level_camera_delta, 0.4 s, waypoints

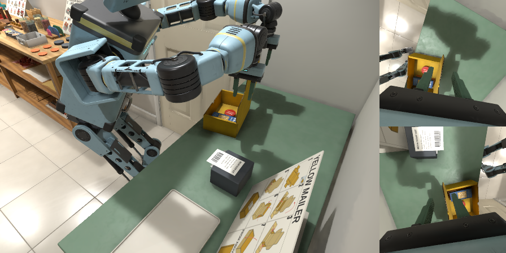R 190 465 748, -1 100 0, -90 -1 43, 44. L 321 467 1032, 0 100 1, 90 1 -43, 45. Base. Camera 715, 0 64 77, 100 0 0

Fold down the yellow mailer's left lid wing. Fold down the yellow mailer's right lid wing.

R498544508500499500500 L498544496500501500500 B500500500
